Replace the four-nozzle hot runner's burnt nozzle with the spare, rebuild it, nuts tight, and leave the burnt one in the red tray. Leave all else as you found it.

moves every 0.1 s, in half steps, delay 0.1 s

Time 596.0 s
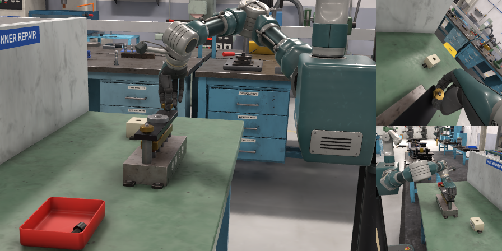C514 R488578620499600499499501600022t515528624i521565625m505566625r488560622l473562609e545514650

R503500499499620497500t502519494i499489497m500492497e451466446
R503500499499594497500t501509498i500495499m500496499
R504500498501554498500t499500500i500501500m500501500
R504500498500520500500t500499500r500501500l500501500
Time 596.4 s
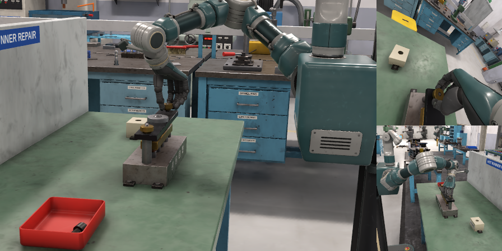C514 R488578620500600500565500576023t515527624i521565625m505566626r488560622l473562609e538510642

Rt500499500i500502500m500501500r500502500l500502500
R502500497499470502500t500499500i500502500m500502500r500503500l500503500
R500500496499426502500t500497500i500503500m500503500r500504500l500504500e526492514
R503498495499392502500t500494500i500506500m500506500r500511500l500510500
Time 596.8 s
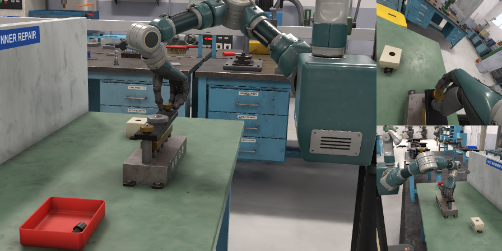C514 R488578620500600499558501581028t515525624i521568625m505568626r488562622l473564609e540510644

R503496495499380502500i500504500r500511500l500511500
R503498495499378502500t500497500i500503500m499503500e571516552
R500498496501378503500
R503500495501378503500t500501500e591562569
